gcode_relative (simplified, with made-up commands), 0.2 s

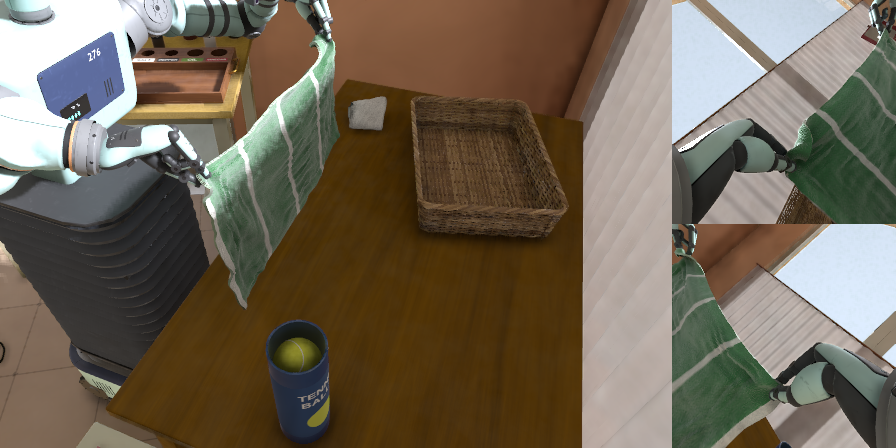R 480 -199 1124, 50 29 -82, 72 40 57, 0, tips 12 33 105, 15 47 107, 5 38 52. L 480 255 1124, 50 -29 -82, -71 41 -58, 0, tips 12 -39 105, 13 -53 106, 5 -38 52. Base. Camera 815 -592 1514, -24 67 -70, 94 34 0

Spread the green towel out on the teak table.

T1 G91 G1 X18.5 Y-1.7 Z-2.3 A0.0 B0.0 C0.0 S0.1
T2 G91 G1 X18.0 Y-2.1 Z-5.4 A0.0 B0.0 C0.0 S0.4
